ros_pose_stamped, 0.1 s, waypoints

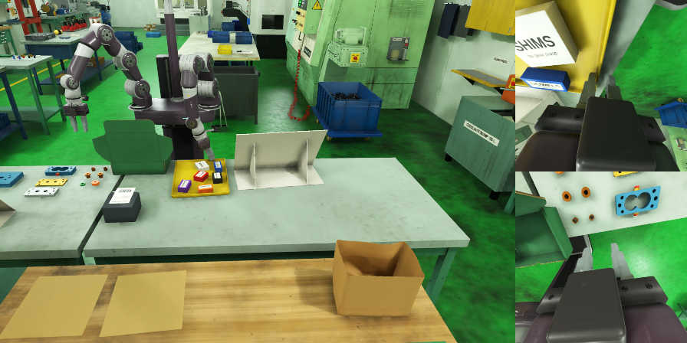R 324 -419 1061, 6 0 -100, 0 -100 0, 36. L 282 202 876, -2 38 -93, -100 -6 0, 22. Base. Camera 1906 307 1695, -87 8 -49, 8 100 2
right_pose: {position: {x: 0.3237, y: -0.4190, z: 1.0614}, orientation: {x: -1.000, y: 0.002, z: -0.028, w: 0.000}}
right_gripper: {position: 0.0364}
left_pose: {position: {x: 0.2822, y: 0.2023, z: 0.8761}, orientation: {x: -0.714, y: 0.673, z: 0.140, w: 0.132}}
left_gripper: {position: 0.0218}
base: {forward: 0.0000, left: 0.0000, turn_left: 0.000}

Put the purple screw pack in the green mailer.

right_pose: {position: {x: 0.3240, y: -0.4185, z: 1.0614}, orientation: {x: -1.000, y: 0.004, z: -0.030, w: -0.003}}
left_pose: {position: {x: 0.2820, y: 0.2028, z: 0.8760}, orientation: {x: -0.713, y: 0.675, z: 0.139, w: 0.129}}
base: {forward: 0.0007, left: 0.0008, turn_left: 0.000}
